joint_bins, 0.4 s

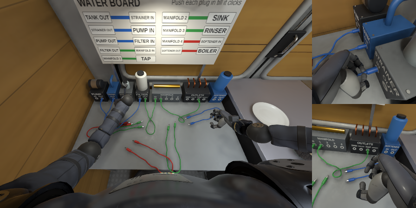R joints 20 101 -71 133 -18 -26 143, 361 -340 163, 18 46 -87, 93 -36 0, 14, tips 17 26 106, 17 67 107, 6 44 74, -10 40 66, -21 39 60. L joints 28 10 -34 72 -16 -80 127, 636 197 34, 49 -17 -86, -11 -98 14, 0, tips 17 -38 106, 19 -54 108, 7 -45 62, -10 -42 57, -22 -41 51. Torso joints 801. Base. Head -6 54. Camera 124 -7 702, 58 -6 -81, -10 -100 0

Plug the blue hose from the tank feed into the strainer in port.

127 127 129 128 130 128 126 38 128 128 128 128 128 128 128 128 128 128 128 128 128 128 128 127 129 128 129 128 128 128 0 128 128 128 128 129 128 128 128 128 128 128 128 128 128 128 128 128 128 128 128 128
